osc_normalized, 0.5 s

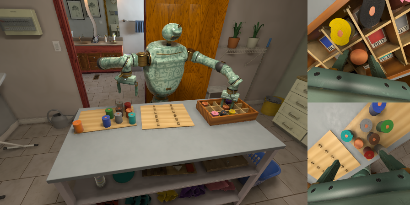R 371 -451 1032, -1 0 -100, -65 -76 1, 110. L 612 248 892, 0 0 -100, -85 -53 0, 56. Base. Camera 1213 -654 1492, -77 36 -53, 41 91 2

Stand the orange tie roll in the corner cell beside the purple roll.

[0.000, 0.000, 0.000, 0.000, 0.000, 0.000, -1.00, 0.002, -0.012, 0.137, 0.002, -0.006, 0.014, 0.07, 0.000, 0.000, 0.000]
